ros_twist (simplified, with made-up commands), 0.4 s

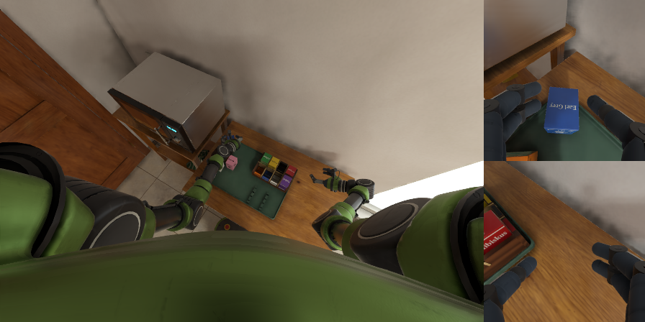R 454 -402 104, 66 30 -69, 42 -91 0, 66, tips 0 -42 145, 12 41 146, -12 41 146. L 642 120 116, 75 20 -63, 26 -97 0, 55, tips 0 37 145, 12 -36 147, -12 -35 146. Base. Head 5 66. Camera 92 4 1017, 40 4 -91, 9 -100 0

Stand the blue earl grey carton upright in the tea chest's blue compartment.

right_twist: {linear: {x: 0.000, y: 0.000, z: 0.000}, angular: {x: 0.00, y: 0.00, z: 0.00}}
right_gripper: {position: 0.067}
right_thumb: {thumb_x: 0.000, thumb_y: 0.000, thumb_z: 0.000}
right_index: {index_x: 0.000, index_y: 0.000, index_z: 0.000}
right_middle: {middle_x: 0.000, middle_y: 0.000, middle_z: 0.000}
left_twist: {linear: {x: 0.001, y: 0.001, z: -0.071}, angular: {x: 0.00, y: 0.00, z: 0.00}}
left_gripper: {position: 0.055}
left_thumb: {thumb_x: 0.000, thumb_y: 0.000, thumb_z: 0.000}
left_index: {index_x: 0.000, index_y: 0.000, index_z: 0.000}
left_middle: {middle_x: 0.000, middle_y: 0.000, middle_z: 0.000}
cmd_vel: {linear: {x: 0.000, y: 0.000}, angular: {z: 0.000}}
head: {pan: 0.00, tilt: 0.00}
